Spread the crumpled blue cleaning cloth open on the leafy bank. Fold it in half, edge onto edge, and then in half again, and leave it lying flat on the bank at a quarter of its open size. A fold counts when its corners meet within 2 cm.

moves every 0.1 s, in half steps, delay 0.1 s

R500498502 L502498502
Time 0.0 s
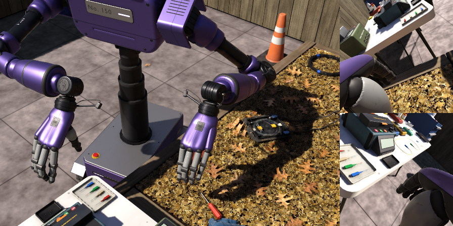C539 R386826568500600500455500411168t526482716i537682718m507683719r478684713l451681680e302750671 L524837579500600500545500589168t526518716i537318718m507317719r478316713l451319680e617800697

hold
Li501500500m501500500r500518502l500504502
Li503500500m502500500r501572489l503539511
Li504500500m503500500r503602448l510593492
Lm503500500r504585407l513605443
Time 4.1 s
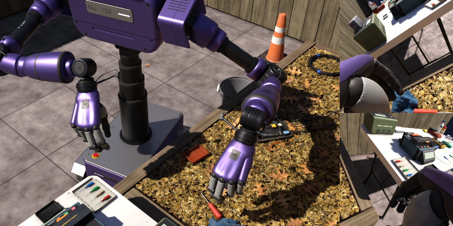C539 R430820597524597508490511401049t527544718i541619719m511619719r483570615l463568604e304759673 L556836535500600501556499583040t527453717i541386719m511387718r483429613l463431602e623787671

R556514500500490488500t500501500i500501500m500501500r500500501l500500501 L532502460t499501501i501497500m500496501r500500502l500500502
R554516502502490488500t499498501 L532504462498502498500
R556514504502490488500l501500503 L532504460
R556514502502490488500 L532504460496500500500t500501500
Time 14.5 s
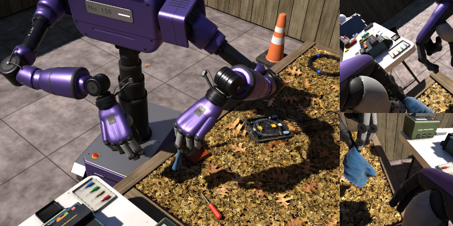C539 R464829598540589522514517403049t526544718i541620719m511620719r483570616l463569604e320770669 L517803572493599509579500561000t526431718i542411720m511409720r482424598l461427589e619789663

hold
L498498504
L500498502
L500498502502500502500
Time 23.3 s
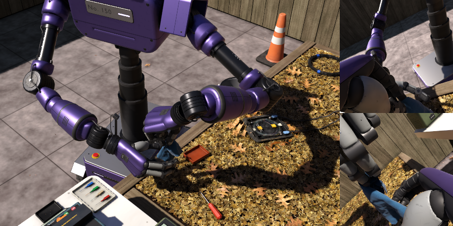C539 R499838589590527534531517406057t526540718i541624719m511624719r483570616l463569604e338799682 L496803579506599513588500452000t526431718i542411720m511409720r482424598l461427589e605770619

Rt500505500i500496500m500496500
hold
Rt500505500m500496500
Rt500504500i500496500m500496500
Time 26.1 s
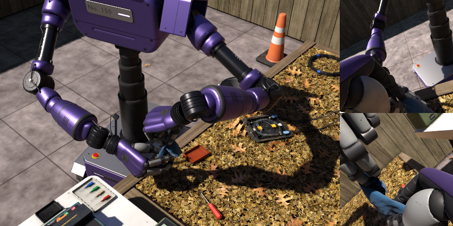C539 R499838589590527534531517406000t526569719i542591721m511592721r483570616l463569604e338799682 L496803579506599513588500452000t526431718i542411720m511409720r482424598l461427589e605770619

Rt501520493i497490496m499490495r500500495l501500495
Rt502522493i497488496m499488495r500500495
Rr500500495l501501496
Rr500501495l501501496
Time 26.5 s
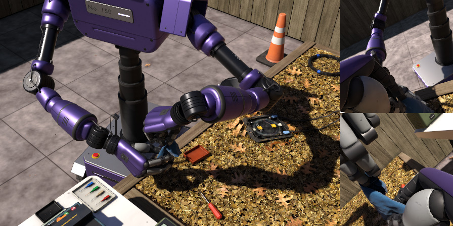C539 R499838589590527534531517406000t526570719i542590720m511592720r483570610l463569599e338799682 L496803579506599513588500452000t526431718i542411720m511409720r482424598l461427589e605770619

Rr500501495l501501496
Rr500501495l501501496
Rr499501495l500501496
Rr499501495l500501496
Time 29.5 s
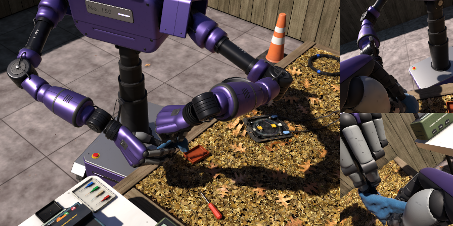C539 R498826588586543527523515404000t526570719i542590720m511592721r482575598l461574589e328775669 L509799581510597523591501458000t526431718i542411720m511409720r482424598l461427589e614758623

R502440504492506524500e504474488 L558488510514490492500
R502436506492506526500e508460480 L552490510514488492500
R500434506494506528500 L546496510516486492500
R500432504494506528500 L538502510516486492500
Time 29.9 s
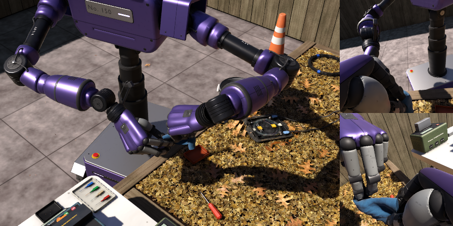C539 R496814587578560518513513402000t526570719i542590720m511592721r482575598l461574589e327767666 L520796582511593534594501465000t526431718i542411720m511409720r482424598l461427589e621747628

R502428502494506528500 L532504510516484492500
R502428502496508530500 L528504512514484492500
R500432502496508530500e536398468 L528502512512486494500
R502440504498506528500e538392472 L526502514512488496500e494524500
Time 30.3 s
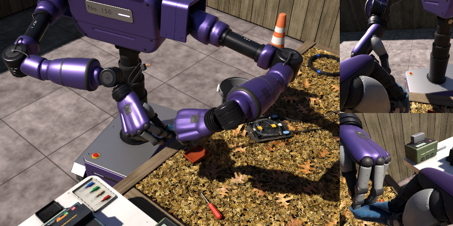C539 R495798586563577508501509400000t526570719i542590720m511592721r482575598l461574589e334744657 L526796584511588547598500478000t526431718i542411720m511409720r482424598l461427589e625738631

R500454502500506522500e534414480 L522502512510488496500e492534498
R500468500500504516500 L520504510506492496500e490542496
R500484502500500510500 L514502510e488548494
L510498510500500500500
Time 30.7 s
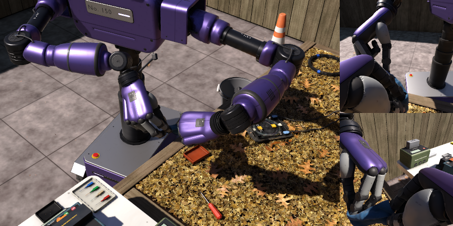C539 R494792585554584504496508400000t526570719i542590720m511592721r482575598l461574589e340729654 L528797585509585553599500484000t526431718i542411720m511409720r482424598l461427589e626737633

R500498504
hold
hold
hold
hold
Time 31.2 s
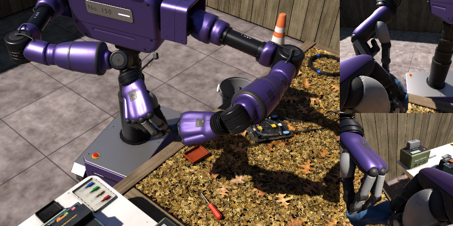C539 R494792585553584505497508400000t526570719i542590720m511592721r482575598l461574589e340729654 L528797585509585553599499484000t526431718i542411720m511409720r482424598l461427589e626737632

hold
L508500508500498502500t502480494i497509497
Lt502491496i499500499m500501497r500501503l501501503
L510498510t501511499i500482500m500483499r500505507l502503509
Lt501521500i501474500m500480499r500502510l501502509
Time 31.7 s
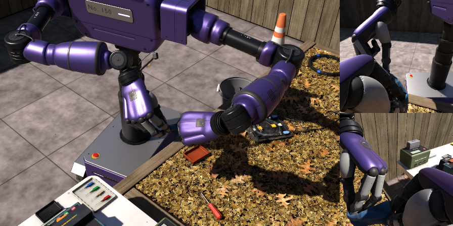C539 R494792585553584505497508400000t526570719i542590720m511592721r482575598l461574589e340729654 L528797585508585553599500484000t526430718i542409720m511407719r482425600l462428591e626737633

Lt500528501i499477500m500473500r500502507l501502506
Li500483499m500484500l500501503
Li500492499r500500504l500500503
Lr500500504l501500503
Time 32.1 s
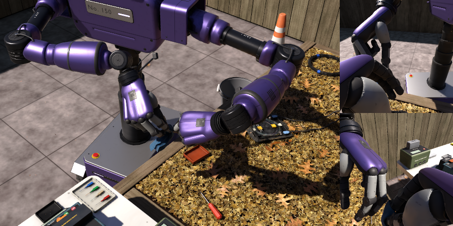C539 R494792585553584505497508400000t526570719i542590720m511592721r482575598l461574589e340729654 L528796585508585553599500484049t527456718i541381719m511380719r483429609l462431599e626737633

Ll501500503
Lr500500503l501500502
Lr500501503l501501502
L508498508
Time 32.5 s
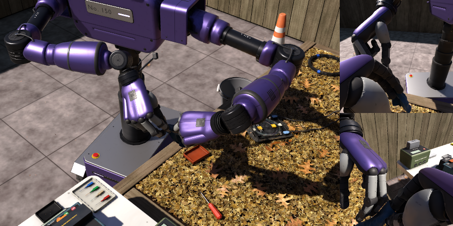C539 R494792585553584505497508400000t526570719i542590720m511592721r482575598l461574589e340729654 L528796585509585553599500484052t527458718i542379719m511379719r483429614l463431603e626737633

L508496506r500501502
L510492500500498500500e482542482
L512490494502496500500e480542480
L516488484504494500500e478552480
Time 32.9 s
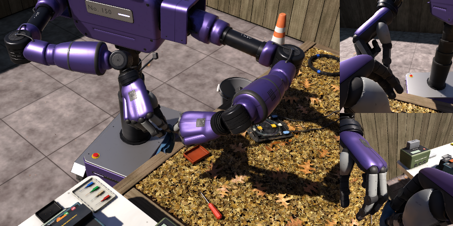C539 R494792585553584505497508400000t526570719i542590720m511592721r482575598l461574589e340729654 L529795584508584553599500484052t527458718i542379719m511379719r483430616l463432604e626737632

L520488476506490498500
L526498466508486496500
L534510460512482494500
L542528458516478494500
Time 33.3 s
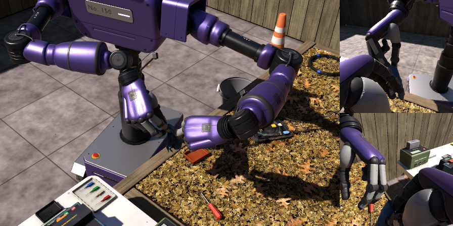C539 R494792585553584505497508400000t526570719i542590720m511592721r482575598l461574589e340729654 L532794577505581558600499493052t527458718i542379719m511379719r483430616l463432604e624740630

L546544458518474492500
L538558464518472490500
L526566470518472488500
L508570478518472488500
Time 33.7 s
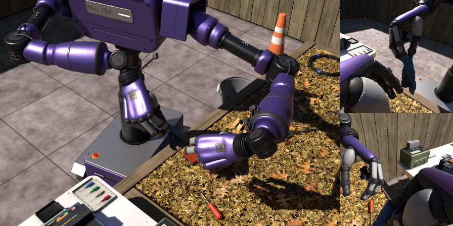C539 R494792585553584505497508400000t526570719i542590720m511592721r482575598l461574589e340729654 L539803568495571570599494513052t527458718i542379719m511379719r483430616l463432604e621747629

L490572486516470490500
L480568494512472492500
L478560498508476494500e484536494
L482542500504482496500
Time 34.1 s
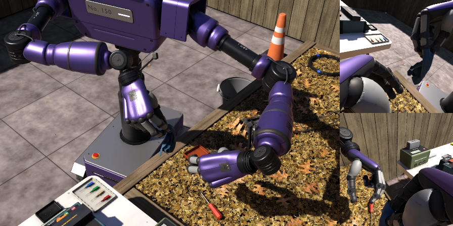C539 R494792585553584505497508400000t526570719i542590720m511592721r482575598l461574589e340729654 L536817564483562577594485532052t527458718i542379719m511379719r483430616l463432604e619755629

L490526502500488496500
L498510502498494498500
hold
L500500504
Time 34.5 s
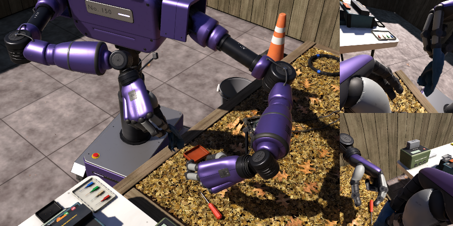C539 R494791585553584505497508400000t526570719i542590720m511592721r482575598l461574589e340729654 L533822564479560577591483538052t527458718i542379719m511379719r483430616l463432604e619756630

hold
hold
L504498504
hold
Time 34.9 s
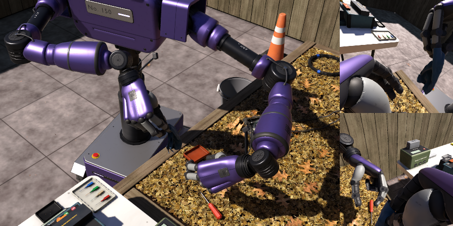C539 R494792585553584505497508400000t526570719i542590720m511592721r482575598l461574589e340729654 L533822564479560577591483538052t527458718i542379719m511379719r483430616l463432604e620756630

hold
hold
hold
hold
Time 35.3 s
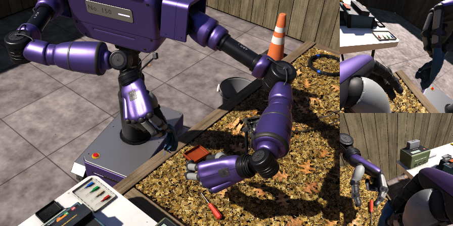C539 R494792585553584505497508400000t526570719i542590720m511592721r482575598l461574589e340729654 L533822564479560577591483538052t527458718i542379719m511379719r483430616l463432604e620756630

hold
hold
hold
hold
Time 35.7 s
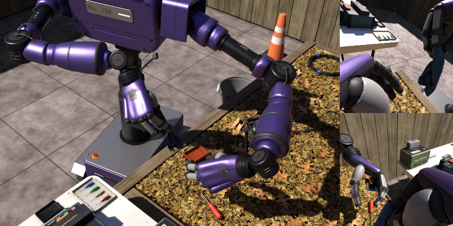C539 R494792585553584505497508400000t526570719i542590720m511592721r482575598l461574589e340729654 L533822564479560577591483538052t527458718i542379719m511379719r483430616l463432604e620756630

hold
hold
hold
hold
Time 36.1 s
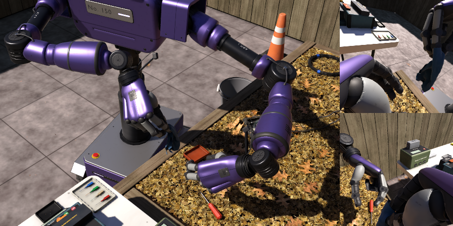C539 R494792585553584505497508400000t526570719i542590720m511592721r482575598l461574589e340729654 L533822564479560577591483538052t527458718i542379719m511379719r483430616l463432604e620756630

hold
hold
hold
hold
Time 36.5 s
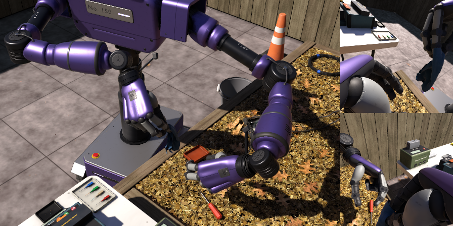C539 R494792585553584505497508400000t526570719i542590720m511592721r482575598l461574589e340729654 L533822564479560577591483538052t527458718i542379719m511379719r483430616l463432604e620756630

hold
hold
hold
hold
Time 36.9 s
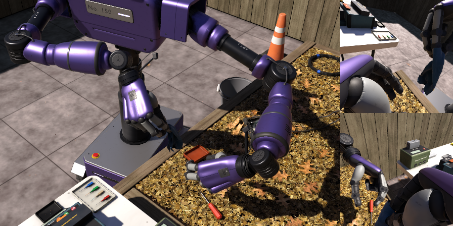C539 R494792585553584505497508400000t526570719i542590720m511592721r482575598l461574589e340729654 L533822564479560577591483538052t527458718i542379719m511379719r483430616l463432604e620756630

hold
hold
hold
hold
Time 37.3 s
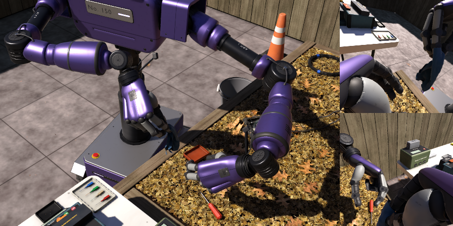C539 R494792585553584505497508400000t526570719i542590720m511592721r482575598l461574589e340729654 L533822564479560577591483538052t527458718i542379719m511379719r483430616l463432604e620756630

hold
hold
R502498504500496500500 L498498506
R504498506500492500500 L492496508500502502500
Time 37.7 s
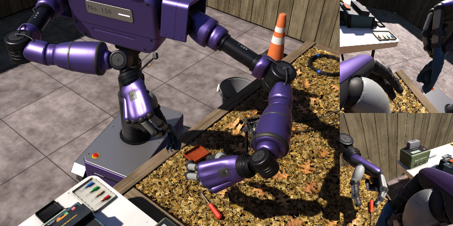C539 R494792586553584506498508400000t526570719i542590720m511592721r482575598l461574589e340729654 L533822564479560577591483538052t527458718i542379719m511379719r483430616l463432604e620756630

R506498506498484500500 L484496510500504504500
R510500510498476500500 L476496514502506506500
R510500512498470502500 L470494516502510506500
R512498514496468500500t502522493 L464494516502512508500
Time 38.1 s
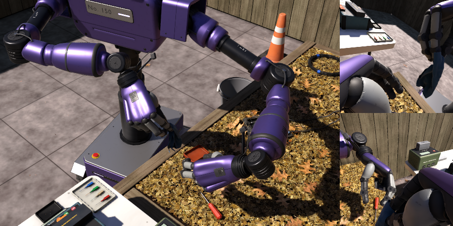C539 R496792588550585514515508401000t526570719i542590720m511592721r482575598l461574589e339728654 L528821566481559578593486534052t527458718i542379719m511379719r483430616l463432604e617761629

R512498512496466498500 L462494518502512508500
R512498514496466498500 L462494518504510508500
R514498514496468498500 L464492516504510508500
R514498514496468498500 L464494518504510510500
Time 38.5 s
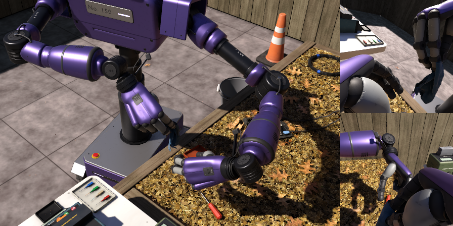C539 R498792591546586524537506407000t526570719i542590720m511592721r482575598l461574589e339729654 L521820569484556581596490526052t527458718i542379719m511379719r483430616l463432604e613766626

R514498514496466498500 L462494518504510510500
R516498514496466496500 L462494518504510508500
R516498516496468496500 L462494516504510508500
R514500516496468496500e526530500 L464494516504510508500
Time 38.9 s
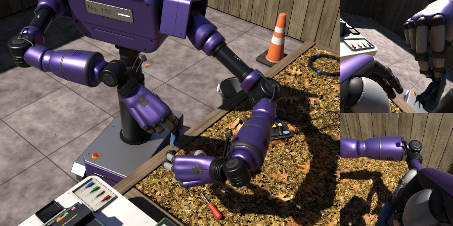C539 R501793594539586533560503420000t526571719i542590720m511592721r482575598l461574589e343733653 L513819572488553584598495517052t527458718i542379719m511379719r483430616l463432604e606773623

R514498516496472496500e526514498 L466496516504508508500
R512498512496476498500e528518500 L472494514504508506500
R508498510498484498500e524524500 L480496510502506504500
R506500508498492498500 L488496506
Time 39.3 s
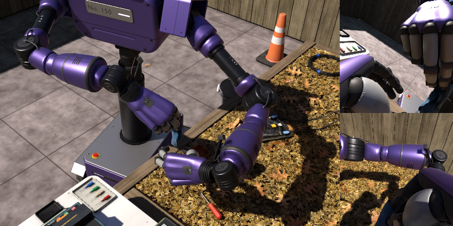C539 R503793597532587538576500435000t526571719i542590720m511592721r482575598l461574589e350735653 L506818575492550586600499509052t527458718i542379719m511379719r483430616l463432604e600778620

L496498504500500502500
R502496504500500500500
R500496502
hold
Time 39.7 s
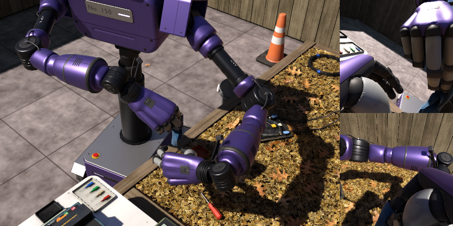C539 R503793597532587539578500437000t526571719i542590720m511592721r482575598l461574589e351736653 L505818576493550586600500509052t527458718i542379719m511379719r483430616l463432604e599780619

hold
hold
hold
hold
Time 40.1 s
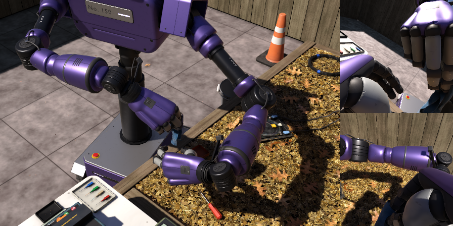C539 R503793597532587539578500437000t526571719i542590720m511592721r482575598l461574589e351736653 L505818576492550586600500509052t527458718i542379719m511379719r483430616l463432604e599780619

hold
hold
hold
hold
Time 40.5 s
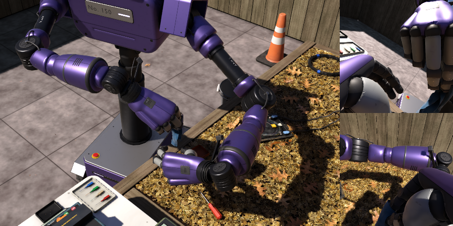C539 R503793597532587539578500437000t526571719i542590720m511592721r482575598l461574589e351736653 L505818576492550586600500509052t527458718i542379719m511379719r483430616l463432604e599780619

hold
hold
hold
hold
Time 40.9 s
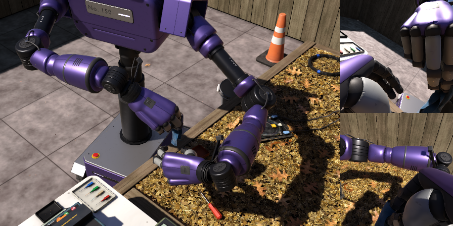C539 R503793597532587539578500437000t526571719i542590720m511592721r482575598l461574589e351736653 L505818576492550586600500509052t527458718i542379719m511379719r483430616l463432604e599780619

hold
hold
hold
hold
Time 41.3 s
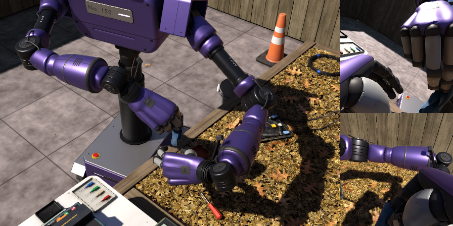C539 R503793597532587539578500437000t526571719i542590720m511592721r482575598l461574589e351736653 L505818576492550586600500509052t527458718i542379719m511379719r483430616l463432604e599780619

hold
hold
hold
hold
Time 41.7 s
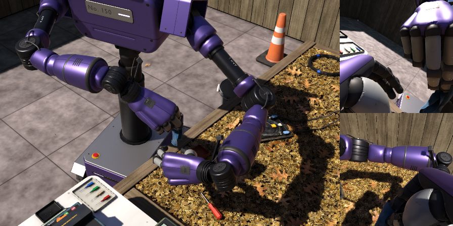C539 R503793597532587539578500437000t526571719i542591720m511592721r482575598l461574589e351736653 L505818576492550586600500509052t527458718i542379719m511379719r483430616l463432604e599780619

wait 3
L504500504502496500500t500497500i500501500m500502500
L508502504504492500500t500490500i500510500m500510500
L516504506506486502500t500497499i499500500m500501500r500500499
L522506508510480502500t500492498i499503499m500503499r500500496l500499497e520496520
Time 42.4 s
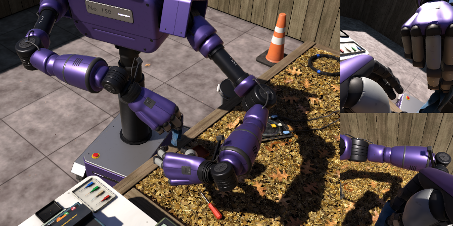C539 R503793597532587539578500437000t526571719i542590720m511592721r482575598l461574589e351736653 L505818576490549587599500511046t527454718i542381719m511382719r483430616l463432604e600779620

L530506510512474502500t499497500i500504500m500504500r499500500l500500501e530492530
L534508512514472504500t499499501i500503501m500504501r500500501l500500501e536490538
L532510514514472504500t500500501i500502501m500503501e538482536
L530510516512474504500m500501500e534482534
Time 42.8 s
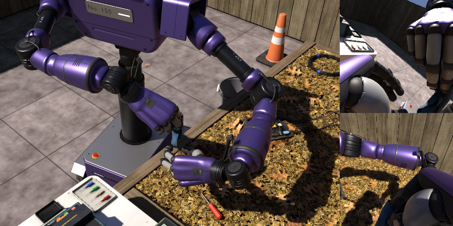C539 R503793597532587539578500437000t526571719i542591720m511592721r482575598l461574589e351736653 L510819577472541587595500531036t526449717i541386720m511387719r482430615l462432604e614772632

L526506516512476504500t501500500i500502500e528486532
L522506518512478504500t500497499i500503499m500502499
L520508518510480504500t500499500i500503500m500501500
L518508518510482506500t500496499i500502499m500502499r500500499l501500499
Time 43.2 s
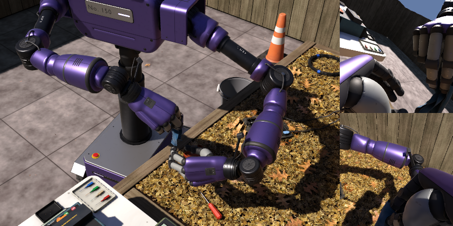C539 R503793597532586539578500437000t526571719i542590720m511592721r482575598l461574589e351736653 L514820579455533583588500548032t527447717i541388719m511389719r483430615l462432604e623765641

L516506522510484506500t500492498i500504499m500503499r500500495l501499496
L516504522510484506500t500500501i501500500m500499500r500500501l501500500
L516504520508484506500t500501500i500500501m500500501r500500501l500500501
L514504520508484506500t500505502i500498501m500498501r500500503l500501503e502536540
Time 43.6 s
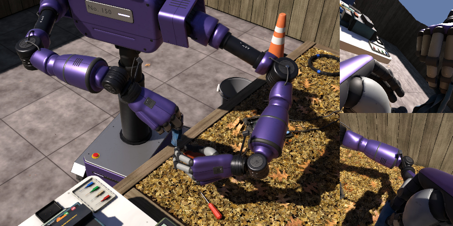C539 R503793597531586539578500437000t526571719i542591720m511592721r482575598l461574589e351736653 L516821582442527577580500560027t527444717i542390719m511390718r483430614l463431603e629761650

L512504520508486506500e496554544
L510504518508490506500e490554532
L506502512e486544512
L502498506502500504500
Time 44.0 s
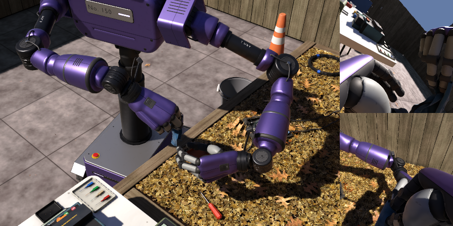C539 R503793597531586539578500437000t526571719i542590720m511592721r482575598l461574589e351736653 L517822584433523571573500569032t526447718i541389720m511389719r483430616l463432604e631766660

hold
hold
hold
hold
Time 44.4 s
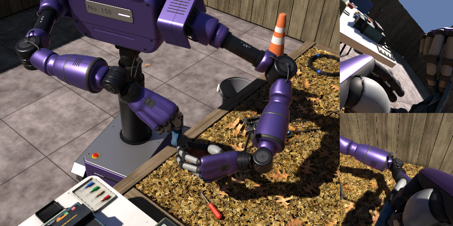C539 R503793597532587539578500437000t526571719i542590720m511592721r482575598l461574589e351736653 L518822585433521571573500569032t526447718i541389720m511389719r483430616l463432604e630769662

hold
L500496506
L498496506
hold
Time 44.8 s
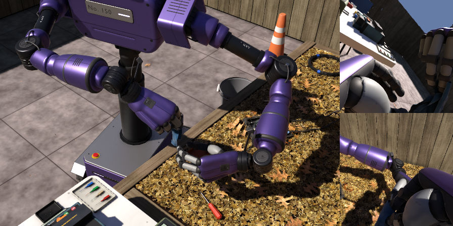C539 R503793597532587539578500437000t526571719i542590720m511592721r482575598l461574589e351736653 L517822585433521571573500569032t526447718i541389720m511389719r483430616l463432604e630769662

hold
hold
L500502506498498502500e486524492
L496506512496498506500e480546506
L492514520492496512500e470576526
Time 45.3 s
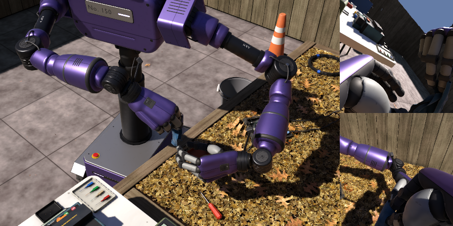C539 R503793597532587539578500437000t526571719i542590720m511592721r482575598l461574589e351736653 L517822585433521571573501569032t526447718i541389720m511389719r483430616l463432604e630770662

L486520524488494516500e458600542
L482526528486492520500e446612550
L478526530486492520500e436614550
L478522530488494518500e436600542
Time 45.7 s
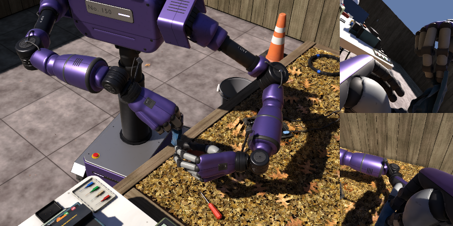C539 R503793597532587539578500437000t526571719i542590720m511592721r482575598l461574589e351736653 L513827590427520565568516571032t527447718i541389720m511389719r483430616l463432604e620793678

L478516526492496514500e450570526
L478508524496498508500
L478504522
L480500520
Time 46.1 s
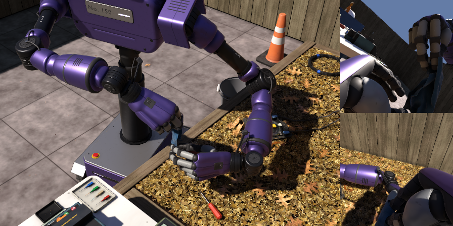C539 R503793597532587539578500437000t526571719i542590720m511592721r482575598l461574589e351736653 L509830594423517562564526572032t527447718i541389720m511389719r483430616l463432604e615802685

L484498516
L488498512
L494498508
L498498506
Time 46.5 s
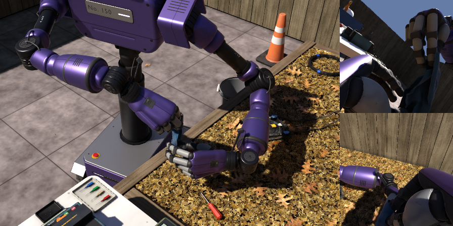C539 R503793597532587539578500437000t526571719i542590720m511592721r482575598l461574589e351736653 L505830597424517562564525572032t527447718i541389720m511389719r483430616l463432604e614803687

hold
hold
hold
hold
